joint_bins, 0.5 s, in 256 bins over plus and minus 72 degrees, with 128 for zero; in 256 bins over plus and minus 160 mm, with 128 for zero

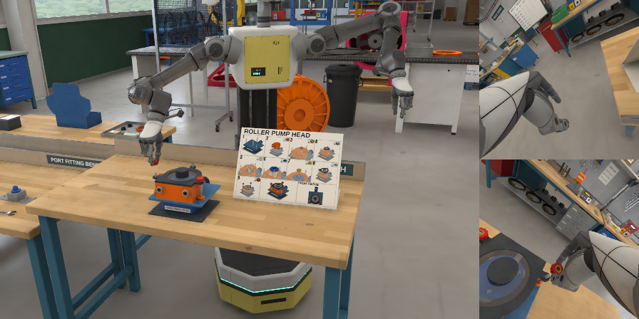R joints 3 64 4 101 -139 72 -139, 543 -540 1060, 0 0 -100, 87 -50 0, 12, tips 16 32 133, 17 71 135, 7 49 68, -11 47 60. L joints 4 111 -36 131 39 -29 73, 486 477 1160, 0 -1 -100, -100 0 0, 24, tips 14 -23 134, 16 -79 135, 7 -47 80, -11 -44 72. Torso joints 919. Base. Camera 2111 -485 1638, -92 16 -35, 18 98 -2

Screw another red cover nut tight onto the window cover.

126 125 125 125 125 123 128 0 128 128 128 128 128 128 128 128 128 128 128 128 128 128 128 128 128 128 128 59 128 128 128 128 128 128 128 128 128 128 128 128 127 128 128 128
